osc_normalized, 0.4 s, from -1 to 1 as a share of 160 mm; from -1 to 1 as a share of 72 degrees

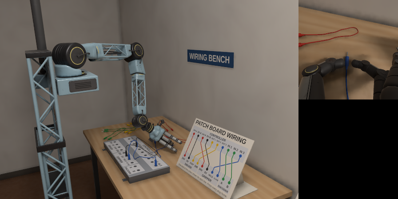R 660 26 23, 73 -12 -68, -3 -99 15, 17, tips 0 -21 158, 30 125 157, 0 19 160, -30 123 159. Base. Camera -149 -1488 765, 39 89 -24, 91 -41 -5

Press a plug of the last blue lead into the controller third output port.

[-0.002, -0.002, -0.058, 0.000, 0.000, 0.000, 0.78, 0.000, 0.000, 0.000, 0.000, 0.000, 0.000, 0.000, 0.000, 0.000, 0.000, 0.000, 0.000, 0.000, 0.000, 0.000]
